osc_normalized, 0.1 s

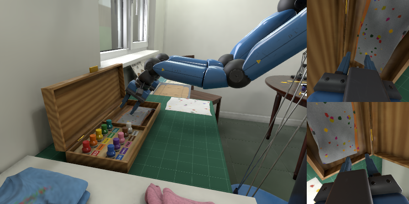R 740 -104 77, 49 0 -87, 87 1 49, 44. L 743 78 73, 49 0 -87, -87 -1 -49, 44. Base. Camera 458 857 391, 20 -92 -33, -97 -23 4

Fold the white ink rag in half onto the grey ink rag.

[-0.081, -0.080, 0.006, -0.002, 0.036, -0.007, 0.06, -0.082, -0.077, 0.006, -0.003, 0.036, 0.000, 0.07, 0.000, 0.000, 0.000]
